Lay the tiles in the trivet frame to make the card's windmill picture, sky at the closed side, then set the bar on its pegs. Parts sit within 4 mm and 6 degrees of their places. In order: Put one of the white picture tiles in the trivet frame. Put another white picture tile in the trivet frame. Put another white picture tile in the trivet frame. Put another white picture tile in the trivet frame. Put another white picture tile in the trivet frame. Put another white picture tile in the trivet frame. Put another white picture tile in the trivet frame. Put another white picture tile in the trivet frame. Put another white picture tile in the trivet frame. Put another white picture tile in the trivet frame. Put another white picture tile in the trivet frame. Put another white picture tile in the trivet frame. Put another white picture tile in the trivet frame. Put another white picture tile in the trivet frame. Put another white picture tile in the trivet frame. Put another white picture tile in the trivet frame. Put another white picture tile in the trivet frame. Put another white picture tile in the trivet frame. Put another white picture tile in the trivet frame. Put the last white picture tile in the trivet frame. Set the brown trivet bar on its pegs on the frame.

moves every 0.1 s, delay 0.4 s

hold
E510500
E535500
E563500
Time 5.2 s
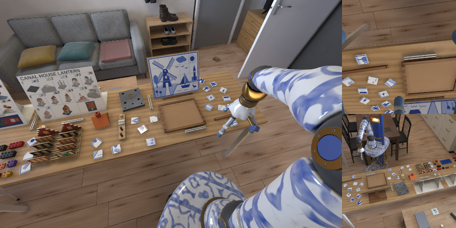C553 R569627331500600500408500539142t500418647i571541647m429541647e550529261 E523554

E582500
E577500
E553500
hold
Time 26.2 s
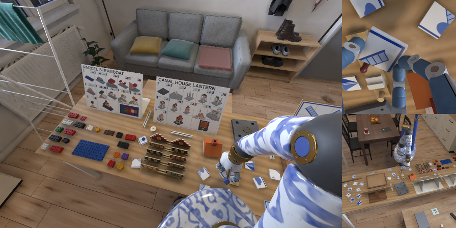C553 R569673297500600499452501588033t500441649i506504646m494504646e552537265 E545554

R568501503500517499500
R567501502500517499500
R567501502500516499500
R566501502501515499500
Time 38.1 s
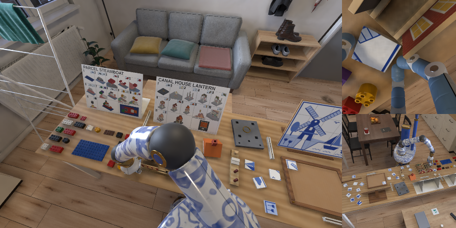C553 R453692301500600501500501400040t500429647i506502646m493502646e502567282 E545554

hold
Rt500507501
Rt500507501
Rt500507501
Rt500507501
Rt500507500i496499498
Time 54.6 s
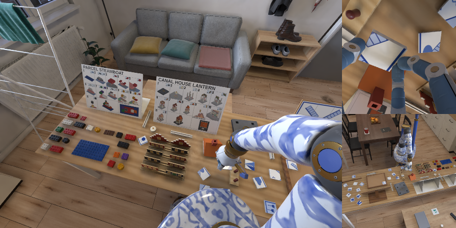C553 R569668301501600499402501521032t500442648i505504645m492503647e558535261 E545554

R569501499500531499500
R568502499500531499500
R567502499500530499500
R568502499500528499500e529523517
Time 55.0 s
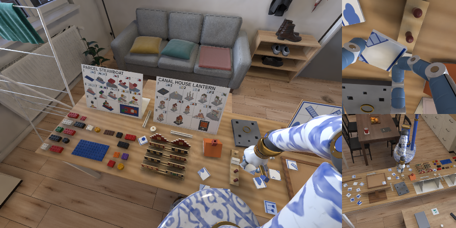C553 R598668300501600499424501564032t500442648i505504645m492503647e569539265 E545554

R568503499500527499500
R567504499500526499500
R567506499500525499500
R566509499500524499500
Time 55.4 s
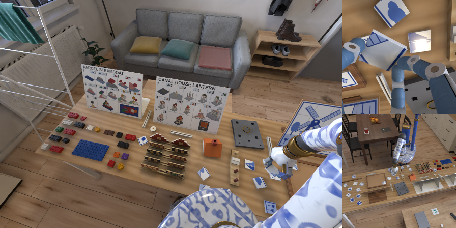C553 R623668300500600498455501589032t500442648i505504645m492503647e579545269 E545554

R563513500500522499500
R553522500501518499500
R539530501501514499500
R523529503501509498500
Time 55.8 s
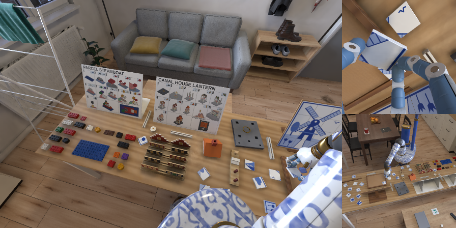C553 R655671299499600497497502600032t500442648i505504645m492503647e597563276 E545554

R512523505501505498500
R504512504
hold
hold
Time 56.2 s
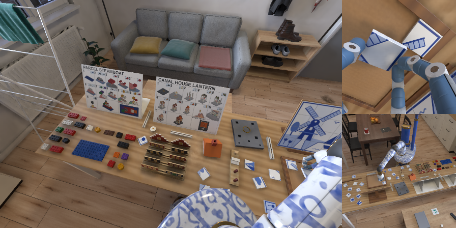C553 R674679298498600498520503598032t500442648i505504645m491503647e608578276 E545554

hold
R500500500
hold
R500498501502499498500
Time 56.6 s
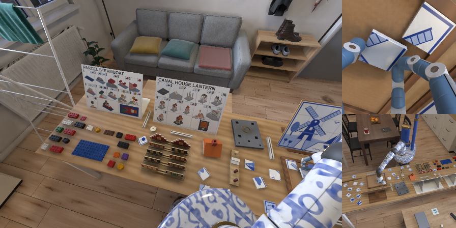C553 R678686299500600498525502597032t500442648i505504645m491503647e611584276 E545554

R498495502505497494500
R497495502507497491500
R498498502506499491500
R499502503504500494500
R501506504
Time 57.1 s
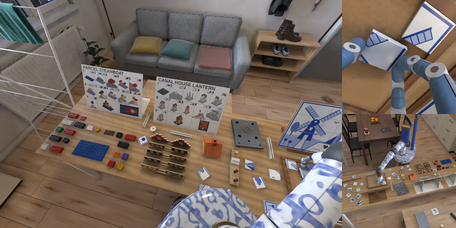C553 R678685300501600500524500597032t500442648i505504645m491503647e611582276 E545554

R501507504
R500506504
R498504503
R497502501
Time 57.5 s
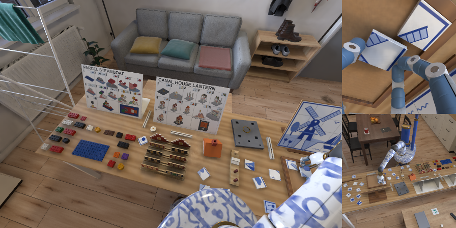C553 R678685301513599508521489597032t500442648i505504645m491503647e608575275 E545554

R497502501
R499503501501500500500
R499504500t500502500
hold
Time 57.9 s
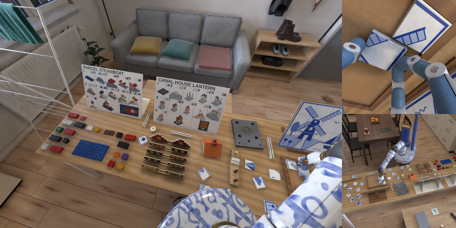C553 R678687303513599508521489597032t500442648i505504645m491503647e608577276 E545554

hold
hold
R500500500500500500500
Rt500501500
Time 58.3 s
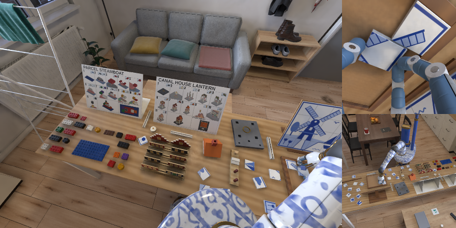C553 R677688303513599508521490597032t500443648i505504645m491503647e608577276 E545554

hold
hold
hold
Rt500495500i498498499m503500499
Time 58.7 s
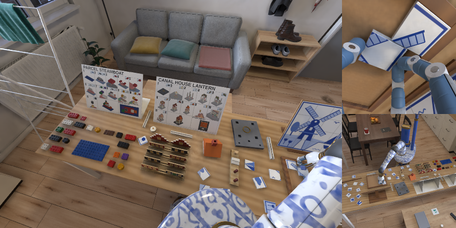C553 R677688303513599507521491597033t500442648i505504645m491503647e607577276 E545554

Rt500494499i497497498m505499498
Rt500494499
Rt500494499
Rm505499498
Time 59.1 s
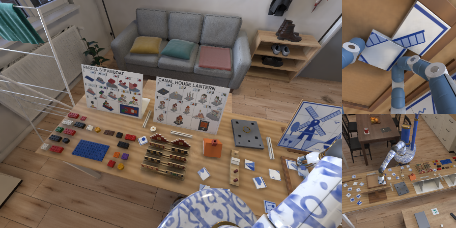C553 R677688303513599507521490597033t500442648i505503645m491503647e608577276 E545554

hold
Rt500498500
hold
Rt500498500
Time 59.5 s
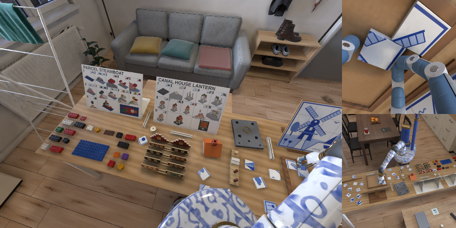C553 R677688303513599508521490597037t500433647i506502645m493502646e608577276 E545554

Rt500498500
hold
Rt500498500
R500500500500500501500t500499500
R502499501501499506500
R503498501503498510500
R504496503505499508500
R503495506505500503500
R502497511504500500500
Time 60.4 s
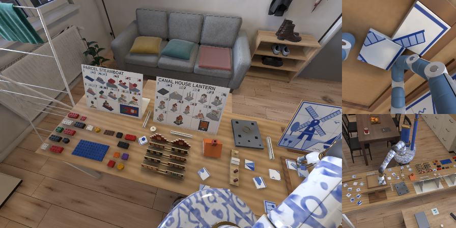C553 R677688303511599508521490597040t500429647i506501645m493502646e609578275 E545554

R503499513
R503500514
R502500513
R502499510t500499500
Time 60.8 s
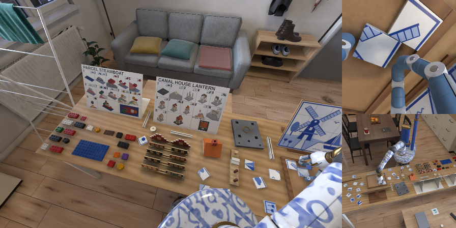C553 R678686305502599513521487597040t500429647i506501645m493502646e612580272 E545554

R502500506
R501500503
Rt500501500
hold
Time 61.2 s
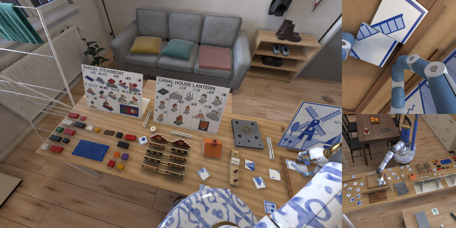C553 R679686310503599515520485597040t500429647i506501645m493502646e613583274 E545554

Rt500502500
hold
R499499497
R497497495t500502501
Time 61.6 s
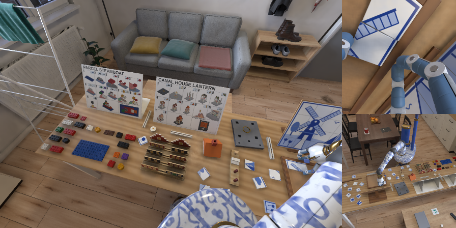C553 R680686312503599515520485597041t500428646i506501645m493502646e613584274 E545554

R493490496t500501501
R486483500500499500500
R470478504500494500500t500499500
R452478506500489500500
R441480507500485500500
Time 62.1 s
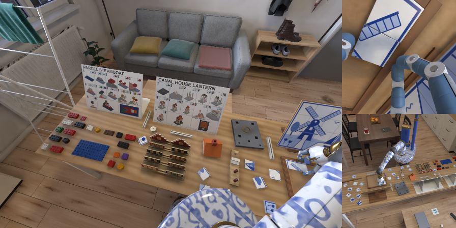C553 R678684310503599515521485597040t500430647i506501645m493502646e612581274 E545554

R437482508500483500500
R435483509499482501500
R434484509499480501500e466470496
R435486508500479501500e468474495
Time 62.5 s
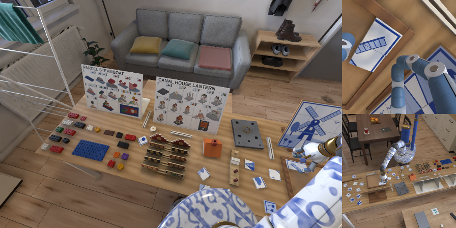C553 R664676312502599516510484598040t500429647i506501645m493502646e605569273 E545554

R435487508500478501500
R435487509500477501500
R434488509500476501500
R434490509499475501500
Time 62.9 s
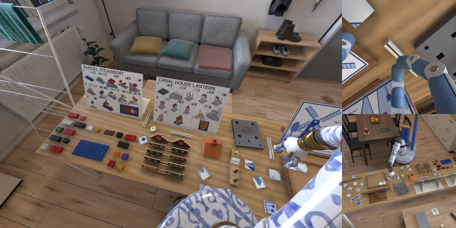C553 R633669317498599516479484596040t500429647i506501645m493502646e587551271 E545554

R434491509499475501500
R434492509500475501500
R434493509500474501500
R434494509500474501500
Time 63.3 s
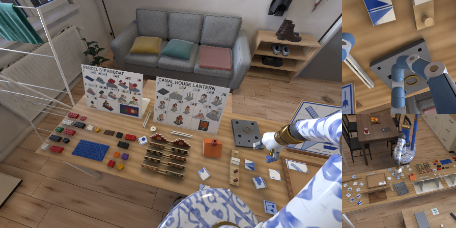C553 R608664320493599515451484586040t500429647i506501645m493502646e578544268 E545554

R434495510500474501500
R434497510500474501500
R434498510500474501500
R434499509500475502500e480503511
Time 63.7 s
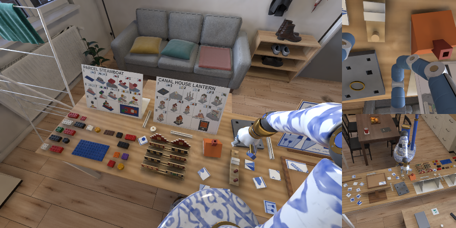C553 R580661324488599511423484561040t500429647i506501645m493502646e568539266 E545554

R434500509500475502500
R434502510500475501500
R434503510500475501500
R434504509500476501500
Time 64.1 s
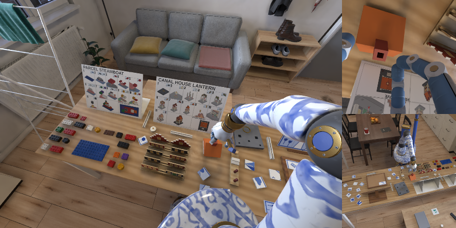C553 R552660328484599505405484528040t500429647i506501645m493502646e560539268 E545554

R434505509500477501500
R434506509500478501500
R434507509500478501500
R434508509501479501500
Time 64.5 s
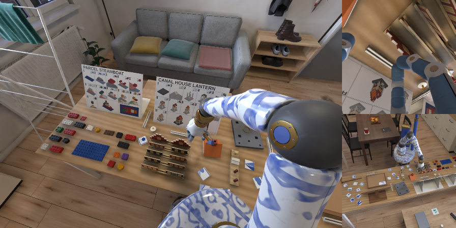C553 R520661333483598498402482487040t500429647i506501645m493502646e549544277 E545554

R435509509501481501500
R435509509500482501500e462531517
R436510509500483501500e460535515
R442513508501486501500e464537513
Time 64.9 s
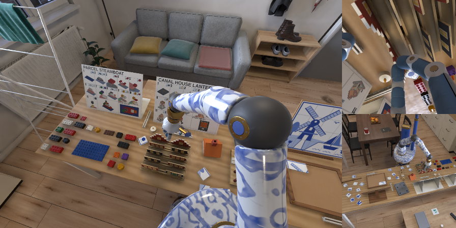C553 R492664337484598492412482457040t500429647i506501645m493502646e537554287 E545554

R453515506501489501500
R469517505501493501500
R484517503
R494510502
